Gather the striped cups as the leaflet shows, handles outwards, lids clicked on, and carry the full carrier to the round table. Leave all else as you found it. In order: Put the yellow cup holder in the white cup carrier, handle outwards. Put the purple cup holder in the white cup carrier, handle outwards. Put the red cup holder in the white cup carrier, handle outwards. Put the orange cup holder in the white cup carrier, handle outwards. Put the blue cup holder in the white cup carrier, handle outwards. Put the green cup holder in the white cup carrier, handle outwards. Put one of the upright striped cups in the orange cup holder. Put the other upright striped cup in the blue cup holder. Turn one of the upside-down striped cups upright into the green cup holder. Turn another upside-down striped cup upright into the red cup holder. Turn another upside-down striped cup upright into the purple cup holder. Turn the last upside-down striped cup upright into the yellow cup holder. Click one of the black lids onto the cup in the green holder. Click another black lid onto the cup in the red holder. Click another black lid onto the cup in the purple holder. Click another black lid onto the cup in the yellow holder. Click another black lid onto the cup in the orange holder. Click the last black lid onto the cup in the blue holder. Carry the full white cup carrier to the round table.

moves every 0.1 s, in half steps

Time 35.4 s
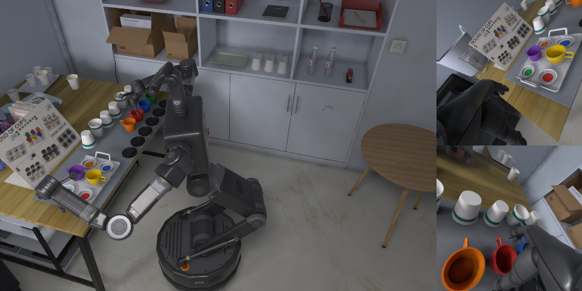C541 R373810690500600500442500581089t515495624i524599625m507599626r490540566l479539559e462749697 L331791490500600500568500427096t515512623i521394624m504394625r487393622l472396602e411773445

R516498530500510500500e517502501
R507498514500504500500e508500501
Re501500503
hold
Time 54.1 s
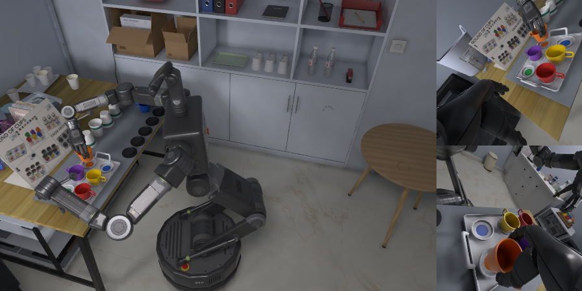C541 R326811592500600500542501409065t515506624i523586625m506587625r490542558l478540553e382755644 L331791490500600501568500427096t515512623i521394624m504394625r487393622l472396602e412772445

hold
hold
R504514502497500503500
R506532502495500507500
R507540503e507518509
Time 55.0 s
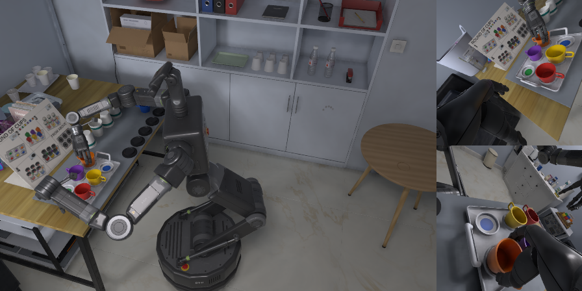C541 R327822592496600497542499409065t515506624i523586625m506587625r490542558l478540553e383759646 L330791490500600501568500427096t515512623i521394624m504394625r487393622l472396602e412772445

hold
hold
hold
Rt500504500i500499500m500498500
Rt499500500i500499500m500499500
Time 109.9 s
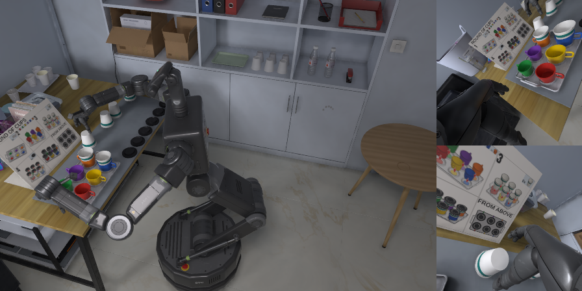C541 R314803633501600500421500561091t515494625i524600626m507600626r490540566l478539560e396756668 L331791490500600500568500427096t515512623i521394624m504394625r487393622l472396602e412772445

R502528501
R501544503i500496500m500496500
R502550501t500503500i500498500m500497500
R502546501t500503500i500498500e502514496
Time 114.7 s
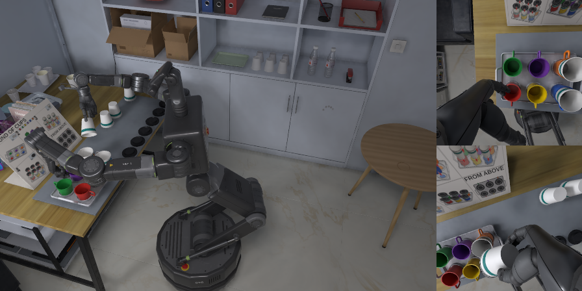C541 R330780617519555419486583554048t515513625i524576625m506577625r490540564l479539558e396753668 L333784540571561534556421525093t515507624i523400625m506399625r490460566l479461560e382746492

R531494476456530491500t500502500 L506492554516454472500
R531494476455530494500 L508492555520456473500
R531494476456530497500 L510494554521456476500
R529494477459528500500 L510496554523456477500
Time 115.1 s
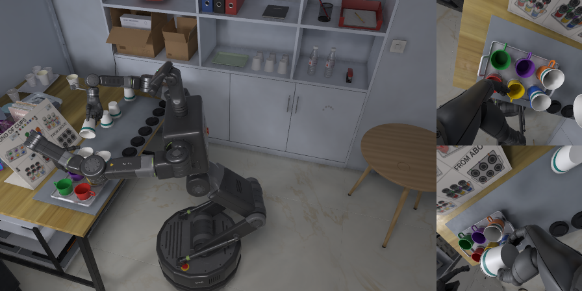C541 R335778612501528404498596528048t515513625i524576625m506577625r490540564l478539559e406760677 L334782553566542562532409528093t515507624i523400625m506399625r490460566l479461560e382748497

R527494477462524502500 L508494553524454478500
R523496481469520502500 L510496554525456480500
R518496488478514502500 L510494554527456481500
R512496492487508501500 L511494557530454484500e515558459
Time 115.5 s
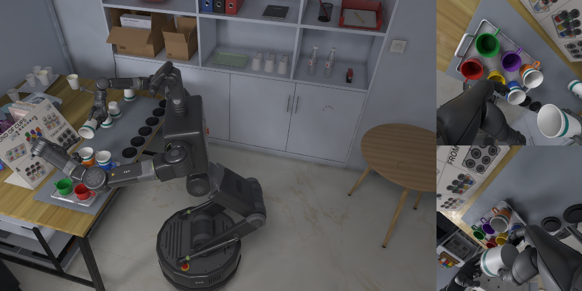C541 R339777609488509401500600509048t515513625i524577625m506577625r490540564l478539559e416764683 L334781566547520586511402517093t515507624i523400625m506399625r490460566l479461560e383758491

L511494557531454487500e519562458
L511494552531458489500e524568469
R503498499500500500500 L511494548528462490500
L510494539522468494500
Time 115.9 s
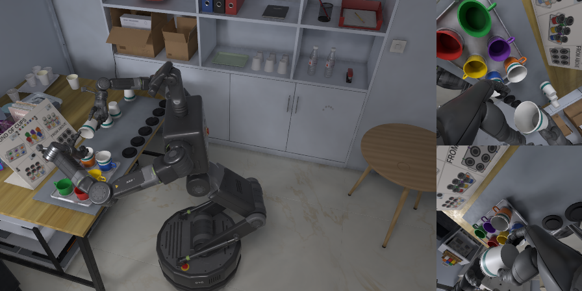C541 R339777609488507401500600507048t515513625i524577625m506577625r490540564l478539559e417764683 L335779576524502597502400501093t515507624i523400625m506399625r490460566l479461560e387771484

R503498499 L508496527516478498500
L505498515511486500500
hold
L502498501
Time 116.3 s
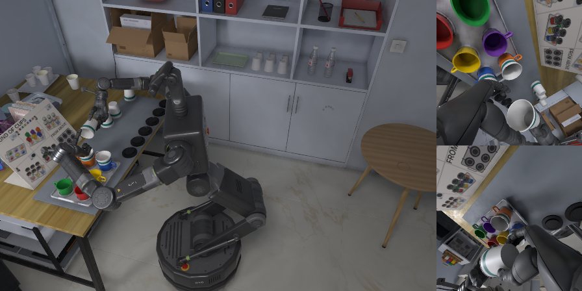C541 R339777609488507401500600507049t515513625i524577625m506577625r490540564l478539559e417764683 L335779580512493599501400493093t515507624i523400625m506399625r490460566l479461560e390776483

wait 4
R502498496 L503498497
L504498495
hold
hold
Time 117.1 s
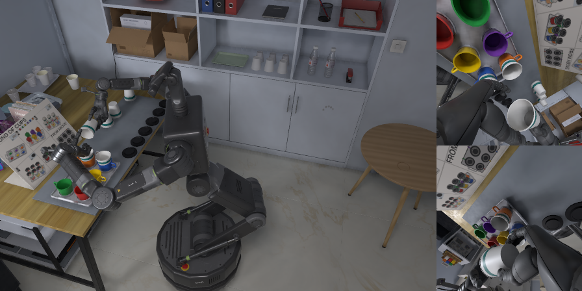C541 R339777609488507401500600507049t515513625i524577625m506577625r490540564l478539559e417764683 L336779580513494599501400493093t515507624i523400625m506399625r490460566l479461560e390776482

hold
L504496512
L505496526
L507494542
L509494547500502500500
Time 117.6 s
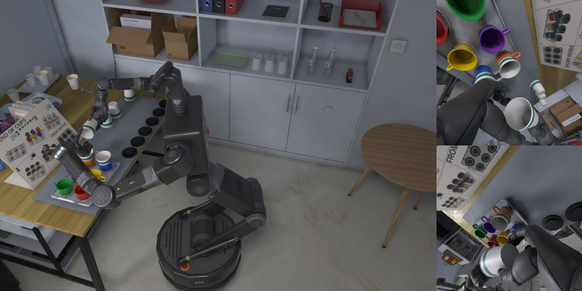C541 R339777609488507401500600507049t515513625i524577625m506577625r490540564l478539559e417764683 L336779585513493599501400493093t515507624i523400625m506399625r490460566l479461560e389776486

L508494542
L507496531
L505496515
hold
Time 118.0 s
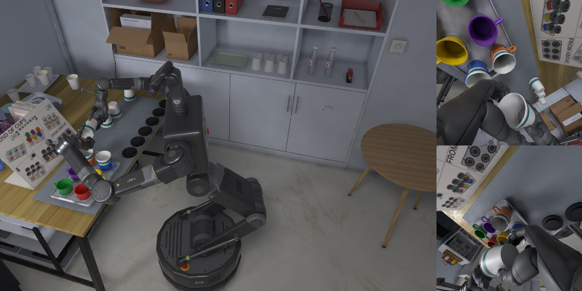C541 R339777609488507401500600507049t515513625i524577625m506577625r490540564l478539559e417764683 L337778592514494599501400493093t515507624i523400625m506399625r490460566l479461560e388775491

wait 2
L503498499
Lt500493500i501506500m500506500
Lt500487500i501511500m500511500
Lt500488500i500511500m500512500
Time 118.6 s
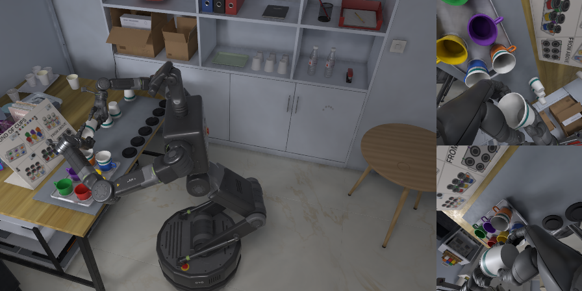C541 R339777609488507401500600507049t515513625i524577625m506577625r490540564l478539559e417764683 L337778592513494599501400493080t515500624i524406626m506405625r490460566l479461560e388775491

Lt500494501i500502500m500503500r500500499
Lt500481499i499510500m500510499r500500497l500500498
Lt500497500i500501500m500501500r499500500l500500499
Lt500489499i500505500m500505500r500500499l500500499
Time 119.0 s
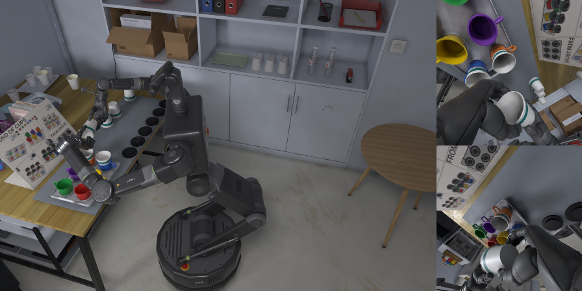C541 R339777609488507401500600507049t515513625i524577625m506577625r490540564l478539559e417764683 L337778592513493599501400493061t515489625i524413626m506413625r490460565l479461559e388775491

Lt500506500i500499500m501499501r500500501l500500501
Lm501500500
Lt500507500
Lt500502500
Rt500501500
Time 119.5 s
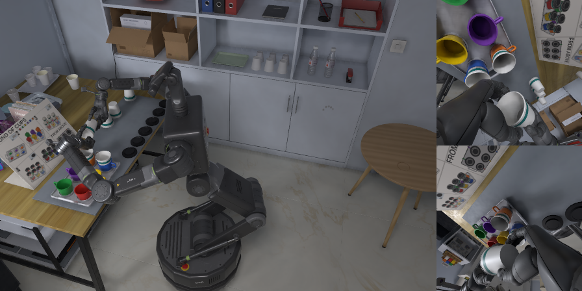C541 R339777609488507401500600507049t515513625i524577625m506577625r490540564l478539559e417764683 L337778592514493599501400493067t515495625i524412626m507413625r490460566l478461560e388775491

Ri500499500m500499500 Lt500499500
Rt500499500i500501500m500501500 Lt500499500
Rt500499500i500502500m500502500
Rt500498500i500503500m500503500
Rt500497500i500503500m500503500
Rt500494500i500507500m500507500 Li500501500
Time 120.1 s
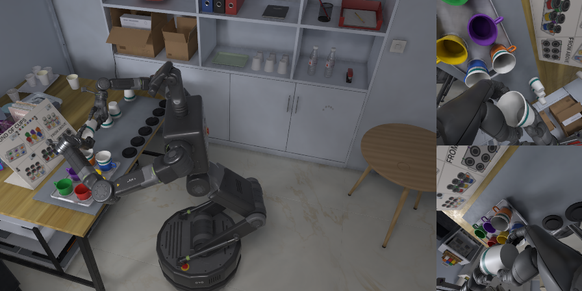C541 R339777609488507401500600507053t515512625i524579625m506579625r490540564l478539559e417764683 L337778592514493599501400493067t515494625i524412626m507413625r490460566l478461560e388775491

Rt500490500i500511500m500511500r500500501
Rt500490500i500512500m500512500l500500501 Li500499500
Rt500494500r500500501 Lt500495500i500502500m499503500r500500499l500500499
Lt500490500i500504500m499505500r500500497l501500497
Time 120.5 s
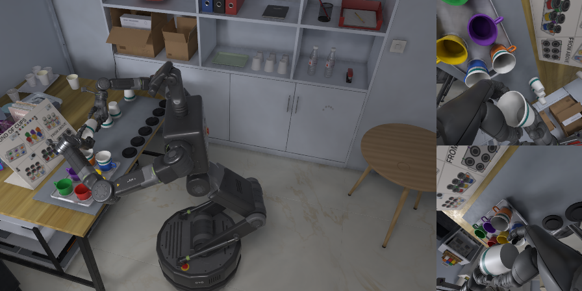C541 R339777609488507401500600507075t515501625i524592626m506592626r490540565l478539559e417764683 L337778592513493599501400493067t515494625i524412626m507413625r490460566l478461559e388775491

Lt500489500i500505500m500506499
R504498502 L502498494t500492500r500500497l501499497
R505496515 L499498480t500495500i500503500m500504500r500500497
R507494535 L496500464t500497500m500502500l500500498
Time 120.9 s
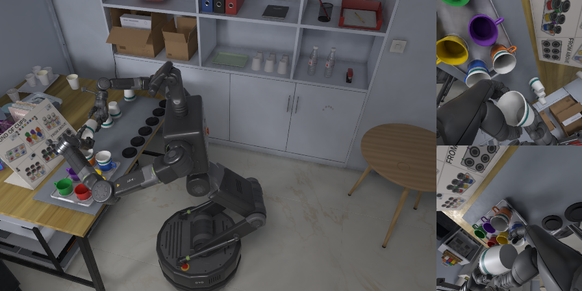C541 R339777610488507401500600507078t515500625i524593625m506594625r490540566l478539559e417764684 L337778591514494599501400493063t515492625i524414625m506415625r490460562l479460556e388775490

R504496562509494499500 L490500446488504502500t500498500i500501500r500499498l500500498
R502498579518488499500 L483500437474510505500m500501500r500499499l500500499
R495504585530480500500 L475496440462514508500t500499500r500499501l500500501
R490510576539472499500 L471496449455516509500r500500502l500500502
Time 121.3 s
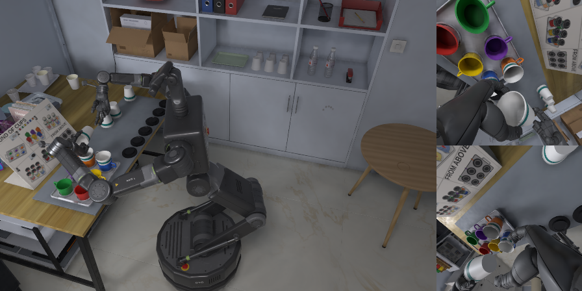C541 R339778625495518402499598518078t515500625i524593625m506594625r490540566l478539559e417761685 L333779579519509598504400508063t515493625i524414625m506415625r490459560l479460554e386769487

R485512567547468502500 L473494456450518512500t500499500r500500503l500501502
R486512561549468503500 L473494456449518514500i499500500l500501502
R486512559549468507500 L475496457450518516500m500501500
R487510557548468509500 L476496458449518518500t501500500m501500500r500500501
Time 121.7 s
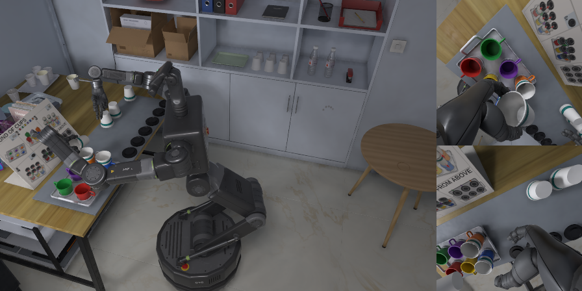C541 R337781637513544411492590544078t515500625i524593625m506594625r490540566l478539559e408757679 L328780571527539588513408536064t515493625i523414625m506415625r490459563l478461557e382753494

R487512557547468511500 L476496460451518519500l501500501
R487514557547468513500 L476496460452518521500i501500500m500500499r500500501
R488516556545468517500 L476498460452518521500t499499500m499500500e502452542
R488514556545466521500 L478498459451520523500e503456536
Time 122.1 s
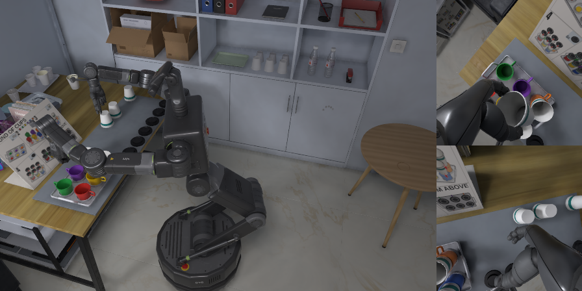C541 R334786652526573437470568567078t515500625i524593625m506594625r490540566l478539559e405753677 L322781561530572562533431564065t515493625i524413625m507414625r490459564l479461558e381742503

R490514556545466523500 L477498460453518524500
R492514557542468524500 L479500461456518527500
R492516555541468528500 L479500461455518529500
R492518555538468529500 L480502459457518530500r500500501l500500501
